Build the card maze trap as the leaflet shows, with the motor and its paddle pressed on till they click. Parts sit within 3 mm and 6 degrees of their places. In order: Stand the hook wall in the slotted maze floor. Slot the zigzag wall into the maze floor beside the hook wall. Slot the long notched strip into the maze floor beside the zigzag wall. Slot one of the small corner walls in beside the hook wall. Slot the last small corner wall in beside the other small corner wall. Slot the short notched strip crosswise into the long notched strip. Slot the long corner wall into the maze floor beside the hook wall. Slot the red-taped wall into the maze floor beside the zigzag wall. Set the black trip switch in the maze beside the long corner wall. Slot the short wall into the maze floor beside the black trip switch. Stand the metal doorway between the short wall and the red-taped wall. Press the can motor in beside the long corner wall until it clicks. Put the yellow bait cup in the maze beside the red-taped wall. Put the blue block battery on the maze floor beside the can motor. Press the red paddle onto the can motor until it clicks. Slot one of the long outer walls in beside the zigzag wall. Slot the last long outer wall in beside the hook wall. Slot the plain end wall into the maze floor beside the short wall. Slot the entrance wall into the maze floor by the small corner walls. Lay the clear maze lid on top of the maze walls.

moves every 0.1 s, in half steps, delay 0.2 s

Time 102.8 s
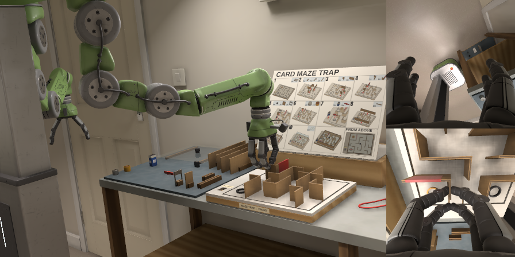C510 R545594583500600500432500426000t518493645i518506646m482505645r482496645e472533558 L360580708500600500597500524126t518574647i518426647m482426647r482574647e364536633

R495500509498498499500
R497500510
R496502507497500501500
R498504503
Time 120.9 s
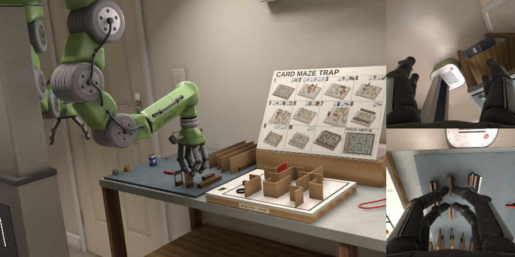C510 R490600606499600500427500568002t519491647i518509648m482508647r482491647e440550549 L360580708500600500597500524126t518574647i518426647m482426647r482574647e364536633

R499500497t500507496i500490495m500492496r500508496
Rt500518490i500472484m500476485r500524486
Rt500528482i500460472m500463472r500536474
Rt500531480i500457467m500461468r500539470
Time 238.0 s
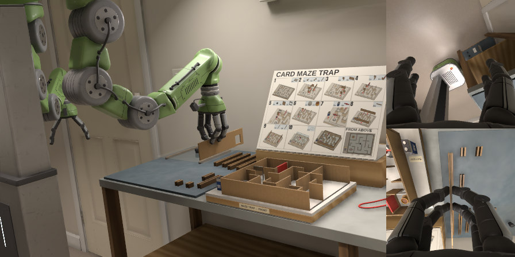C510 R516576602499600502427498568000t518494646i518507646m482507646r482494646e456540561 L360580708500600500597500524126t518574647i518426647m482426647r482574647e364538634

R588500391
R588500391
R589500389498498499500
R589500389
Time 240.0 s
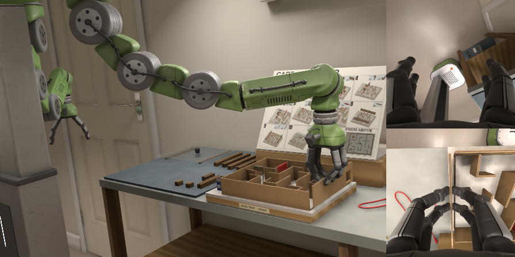C510 R578592528499600501426499567000t518494646i518507646m482507646r482494646e502527538 L360580708500600500597500524126t518574647i518426647m482426647r482574647e364538633

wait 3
Rt500528481i500459467m500460471
R495496501
hold
hold
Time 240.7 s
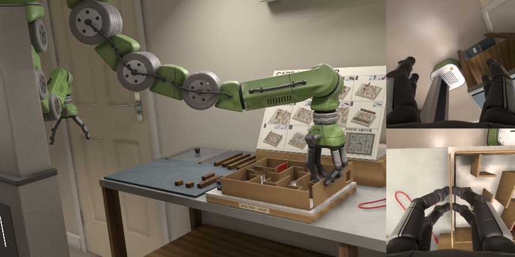C510 R578592528499600501426499567000t518494646i518507646m482507646r482494646e502527538 L360580708500600500597500524126t518574647i518426647m482426647r482574647e364538634

hold
R496500502
R495504504
R493504505
R493502505500498500500
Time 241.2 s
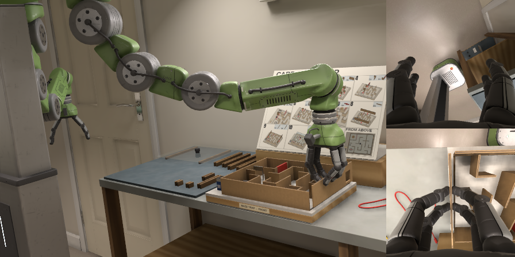C510 R577592528499600501426499567000t518494646i518507646m482507646r482494646e502527538 L360580708500600500597500524126t518574647i518426647m482426647r482574647e364538634

R494498503
R496496502501498498500
R496498502
R494500503500500500500
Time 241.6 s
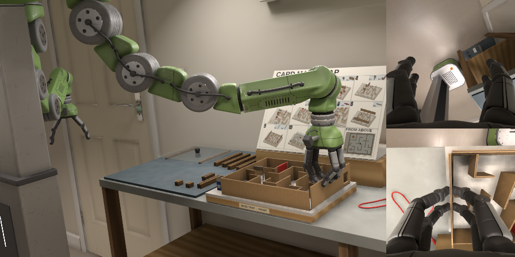C510 R577593529499600501425499567000t518494646i518507646m482507646r482494646e501528539 L360580708500600500597500524126t518574647i518426647m482426647r482574647e364538634

R494502503500502500500
R494502503
R495502501500502500500
R497502501
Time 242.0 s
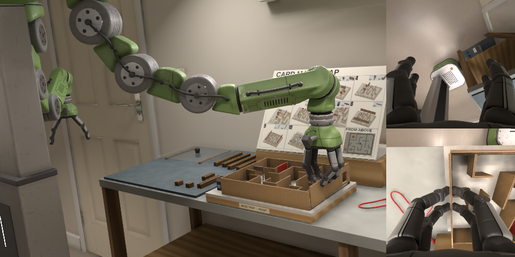C510 R576593530499600501426499567000t518494646i518507646m482507646r482494646e500529539 L360580708500600500597500524126t518574647i518426647m482426647r482574647e364538634

R498504499
R498506499
R498506499
R498504499
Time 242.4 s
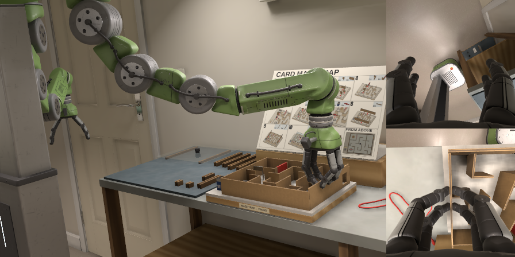C510 R576595530499600501426499567000t518494646i518507646m482507646r482494646e500530539 L360580708500600500597500524126t518574647i518426647m482426647r482574647e364538634

R497504501
R496506500
hold
R498502499
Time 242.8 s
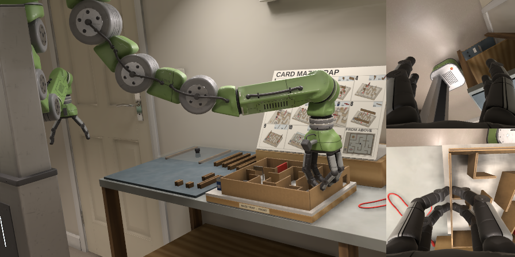C510 R576596530499600501426499567000t518494645i518507646m482507646r482494646e500530539 L360580708500600500597500524126t518574647i518426647m482426647r482574647e364538634

hold
hold
Rt500524485i500463474m500465477r500535475
Rt500511495i500483492m500484493r500516492
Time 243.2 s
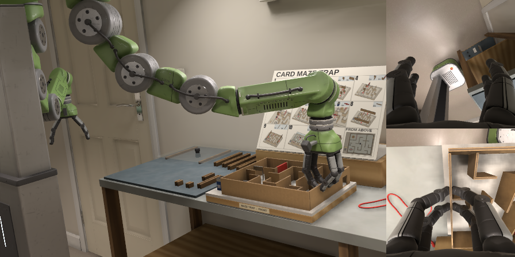C510 R576596530499600501426499568000t518494646i518507646m482507646r482494646e500530539 L360580708500600500597500524126t518574647i518426647m482426647r482574647e364538634

Rt500499500i500500501m500500501r500500501
Rt500499500i500501500m500501500r500499500
Rt500499499i500501499m500501499r500499499
Rt500499499i500502499m500502499r500499499
Rt500496500i500504500m500504500r500496500
Rt500492501i500507500m500508500r500491500
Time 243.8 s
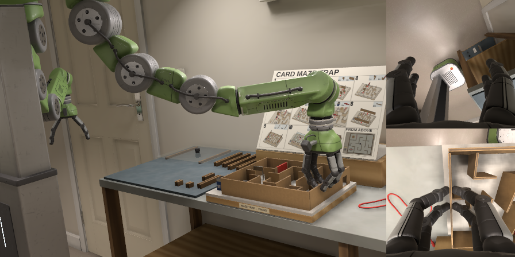C510 R576596530499600501426499568002t518492646i518510646m482510646r482492646e500530539 L360580708500600500597500524126t518574647i518426647m482426647r482574647e364538634

Rm500506500
Rm500503500r500495500
hold
hold
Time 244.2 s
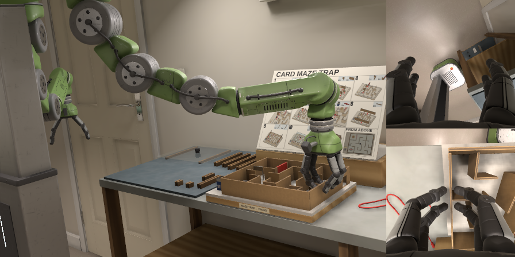C510 R576597530499600501426499567015t518484646i518516646m482516646r482484646e500530539 L360580708500600500597500524126t518574647i518426647m482426647r482574647e364538634

R497496501
R497486501
R498474499
R497470498
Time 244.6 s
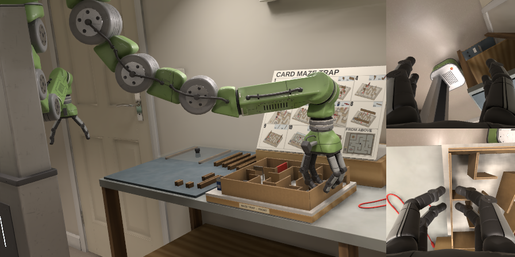C510 R576596530499600501426499567017t518484646i518517646m482516646r482484646e500530539 L360580708500600500597500524126t518574647i518426647m482426647r482574647e364538634

R498470499
R497480501
hold
hold
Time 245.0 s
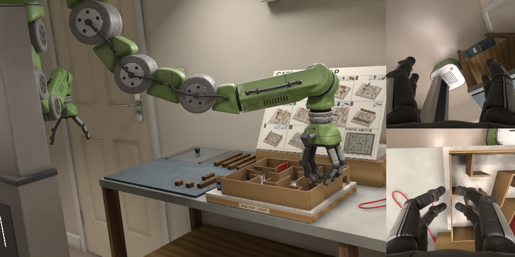C510 R576590530499600501426499567017t518484646i518517646m482516646r482484646e500529539 L360580708500600500597500524126t518574647i518426647m482426647r482574647e364538634

hold
R490478513t500495500i500505500m500506500r500495500
R482462531501500498500t500491500i500509500m500510500r500491500
R469464563504498498500
R455476591504496498500
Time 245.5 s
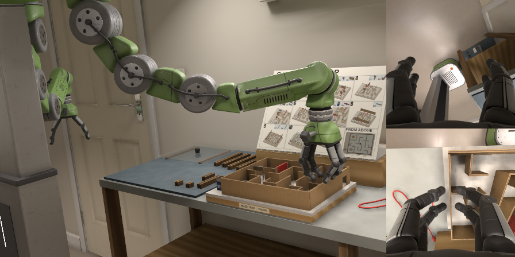C510 R575587533500600501426499567025t518479647i518520646m482520646r482480646e498530540 L360580707500600500597500524126t518574647i518426647m482426647r482574647e364538634

R445488612504496498500
R442496621504496498500
R442498621506496497500
R442498621507496495500
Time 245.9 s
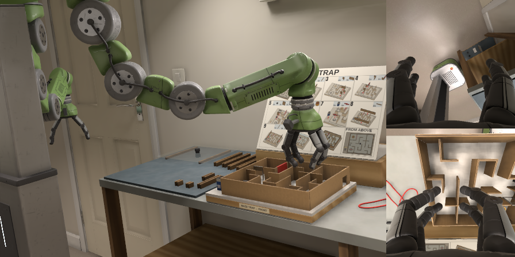C510 R565584555503600503424500565035t518475646i518526646m482526646r482475646e487536549 L360580708500600500597500524126t518574647i518426647m482426647r482574647e364538634

R443500620509496496500
R440500620509494496500
R443498620507494495500
R443500620507494495500
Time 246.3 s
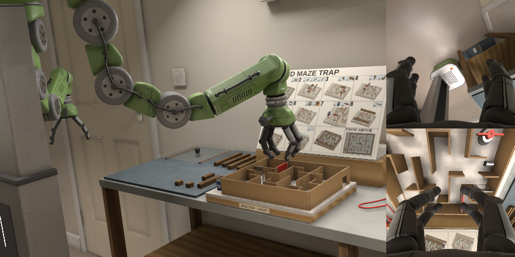C510 R553584580506599509422500563035t518475646i518526646m482526646r482475646e477542557 L360580708500600500597500524126t518574647i518426647m482426647r482574647e364538633

R443500620510494494500
R441500619510494494500
R444498618510494494500
R444498618510494494500
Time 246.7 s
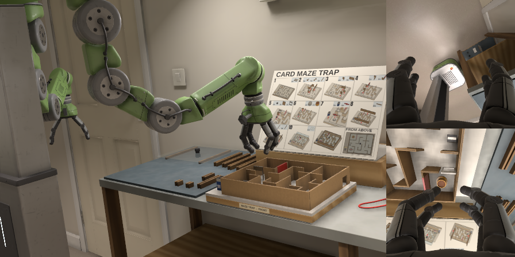C510 R543584603510599513420500560035t518475646i518526646m482526646r482475646e469546563 L360580708500600500597500524126t518574647i518426647m482426647r482574647e364538633

R444500618510494494500
R443498620510492494500
R444498618510492494500
R444498618510494494500
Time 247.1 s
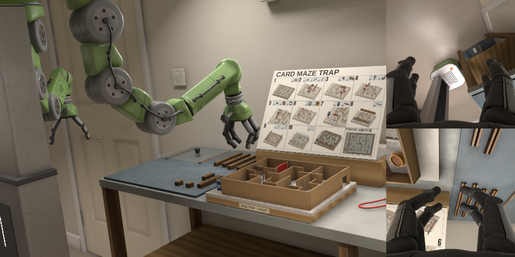C510 R531584628513597519417500556035t518475646i518526646m482526646r482475646e465547571 L360580708500600500597500524126t518574647i518426647m482426647r482574647e364538633

R444500618510494494500
R444498618510494494500
R444498618510494494500
R444498618511494497500
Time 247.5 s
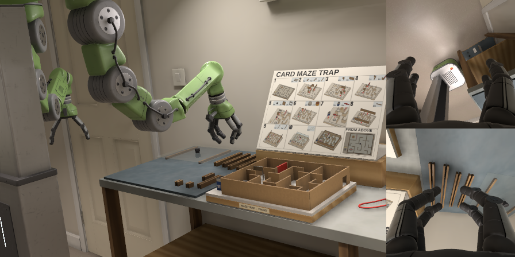C510 R518584657517595526415501552035t518475646i518526646m482526646r482475646e463545581 L360580708500600500597500524126t518574647i518426647m482426647r482574647e364538633

R446498619509494496500
R446498619509496496500
R447498617509496496500
R446500614509496496500
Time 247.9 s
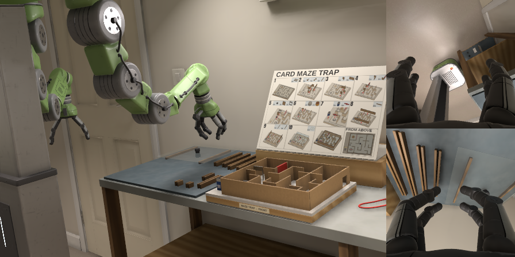C510 R506584683518593532413500549035t518475646i518526646m482526646r482475646e461540594 L360580708500600500597500524126t518574647i518426647m482426647r482574647e364538633

R450510607507496495500
R457522595506496497500
R473534559
R490540522
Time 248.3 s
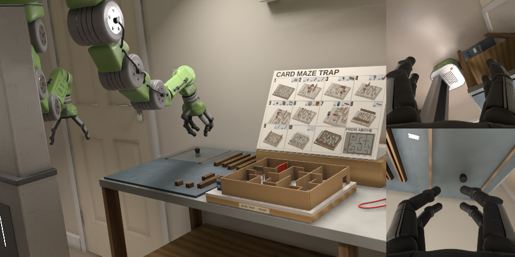C510 R497586703520591536412501547035t518475646i518526646m482526646r482475646e459528610 L360580708500600500597500524126t518574647i518426647m482426647r482574647e364538633

R500528500
R503508495
hold
hold
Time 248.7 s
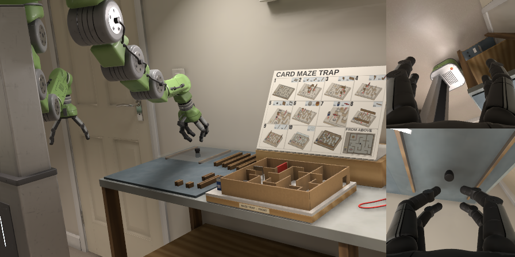C510 R494592709520591537411500546035t518475646i518526646m482526646r482475646e459526613 L360580708500600500597500524126t518574647i518426647m482426647r482574647e364538633

hold
hold
hold
hold
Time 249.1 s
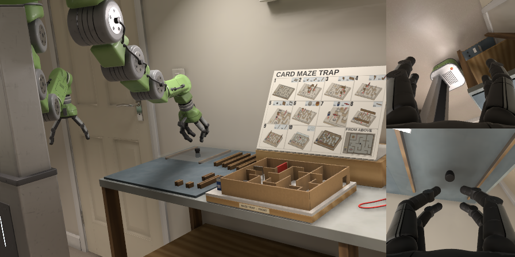C510 R494592709520591537411500546035t518475646i518526646m482526646r482475646e459526612 L360580708500600500597500524126t518574647i518426647m482426647r482574647e364538633

R503498495
R504498493
hold
hold
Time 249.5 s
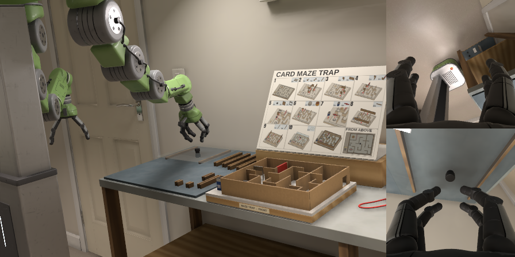C510 R495592709520591537411500546035t518475646i518526646m482526646r482475646e459526612 L360580708500600500597500524126t518574647i518426647m482426647r482574647e364538633

hold
R499500497 L499500497
R499510497e502508501 L499510497e501512503
R500522496e502522501 L499522497e501524503
R500526496e500528500 L502526497e501528503
R501514498e502516501 L501514498e501518503
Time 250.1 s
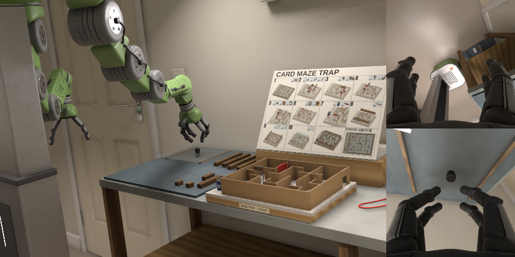C510 R495595709520591537411500546035t518475646i518526646m482526646r482475646e459529612 L360583708500600500597500524126t518574647i518426647m482426647r482574647e364541633

Re501504503
L499498497
hold
hold
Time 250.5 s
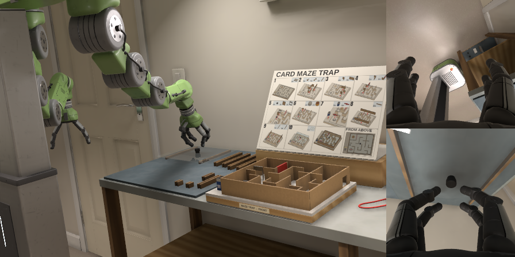C510 R495597709520591537411500546035t518475646i518526646m482526646r482475646e459531612 L360585708500600500597500524126t518574647i518426647m482426647r482574647e364543633

R499500497
R498510496t500505500i500496500m500496500r500504500
R498522496
R498524496t500505500i500496500r500504500
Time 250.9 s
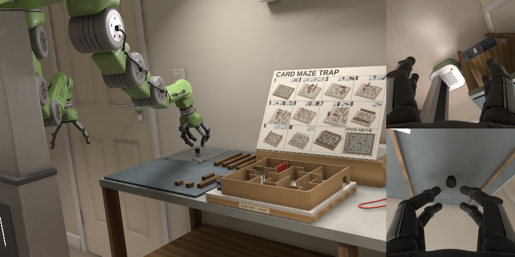C510 R495598709520591537411500546035t518475646i518526646m482526646r482475646e459531612 L360585708500600500597500524126t518574647i518426647m482426647r482574647e364543633

R498518496t500505500i500496500m500496500r500504500
R498510496502500501500t500505500i500496500r500504500
Rt500505500i500496500m500496500r500504500
R500498496t500499500i500496500m500496500r500504500
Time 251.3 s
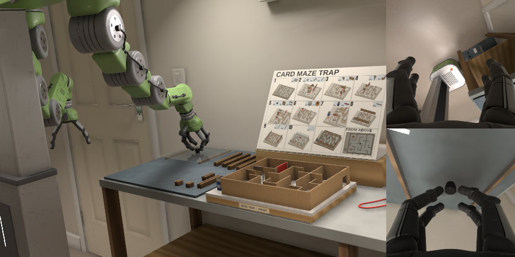C510 R494602709520591537411500546023t518482646i518521646m482521646r482480646e459531613 L360585708500600500597500524126t518574647i518426647m482426647r482574647e364543633

Rt500499500i500496500m500496501r500504500
Ri500501500m500496501r500504500
Ri500501500m500496500r500504500
Rm500495500r500504500
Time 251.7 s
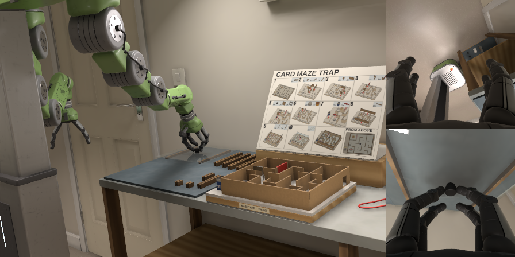C510 R494603709519591538411500546020t518482647i518518647m482517647r482485646e459531613 L360585708500600500597500524126t518574647i518426647m482426647r482574647e364543633

Rm500494500r500504500
Rr500504500
Rm500494500r500505500
Rm500494500r500505500
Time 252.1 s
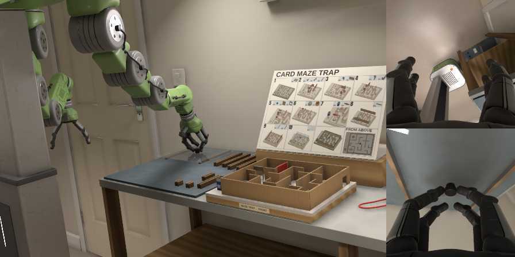C510 R494603709519591538411500546021t518482647i518519647m482511647r482489646e459531613 L360585708500600500597500524126t518574647i518426647m482426647r482574647e364543633

Rm500494500r500505500
Rt500503499i500497499m500497498r500502499
Rt500508497i500488496m500490494r500510495
Rt500505500i500495500m500498499r500503500
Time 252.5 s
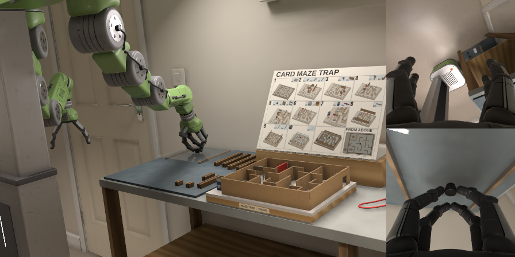C510 R494603709519591538411500546017t518484646i518517646m482506646r482494646e459531613 L360585708500600500597500524126t518574647i518426647m482426647r482574647e364543633

Rt500502499i500496499m500494498r500505498
Rt500507497i500489496m500487495r500512495
Rt500513494i500481491m500480489r500519489
Rm500480489r500519489
Rt500513495i500481492m500480489r500520490
Ri500482493
hold
R500494496
R500482496
R499464497
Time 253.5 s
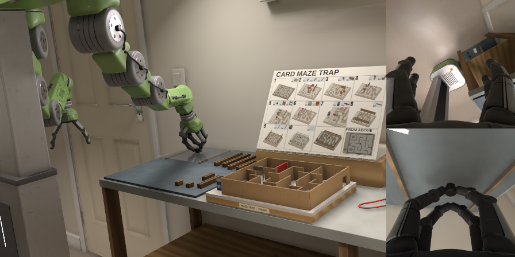C510 R494603709519591538411500546016t518485646i518516646m482505646r482494646e459531613 L360585708500600500597500524126t518574647i518426647m482426647r482574647e364543633

R500432500
R496412491
R482416455
R466438414
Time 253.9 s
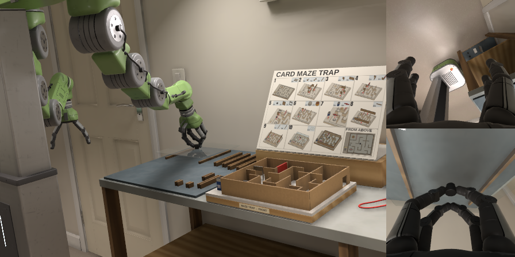C510 R494593709519591538411500546016t519485646i518517646m482505646r482494646e458533611 L360585708500600500597500524126t518574647i518426647m482426647r482574647e364543633

R454468384
R452486371
R457500365
R469500365
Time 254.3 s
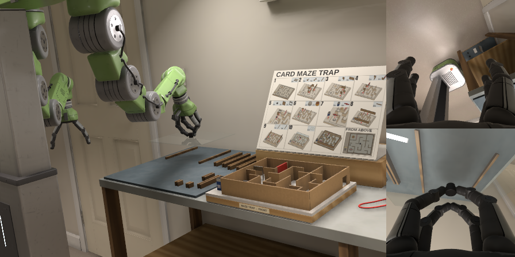C510 R487583691519590538411499546016t519485646i518517646m482505646r482494646e452548592 L360585708500600500597500524126t518574647i518426647m482426647r482574647e364543633

R491500363
R511500364
R537502367
R556502373
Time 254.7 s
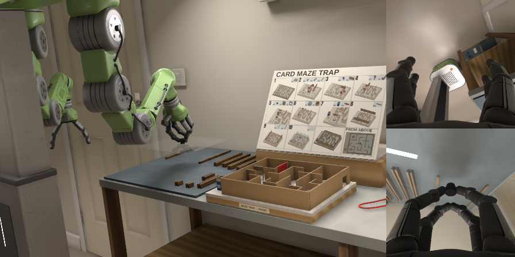C510 R482582663519590539411499546016t519485646i518517646m482505646r482494646e446557569 L360585708500600500597500524126t518574647i518426647m482426647r482574647e364543634

R573500381
R583500384498500499500
R586500386
R585502387
